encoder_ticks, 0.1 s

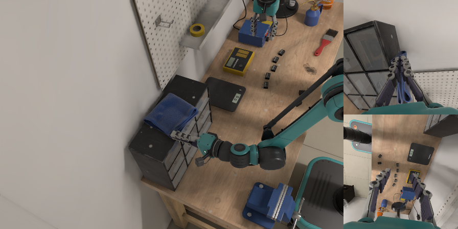R joints -9 30 102 0 90 -81, 624 -88 440, 0 0 -100, 100 -1 0, 60. L joints 27 53 152 69 29 19, 764 423 334, 98 0 -17, 17 0 98, 2. Torso joints 310. Camera 340 890 1366, 39 -43 -82, -87 -48 -16
1950,2387,3205,2048,3070,1129,60,2356,2653,3774,2836,2376,2259,2,310

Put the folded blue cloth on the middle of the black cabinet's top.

1951,2387,3205,2048,3070,1129,60,2362,2658,3773,2839,2383,2255,0,310
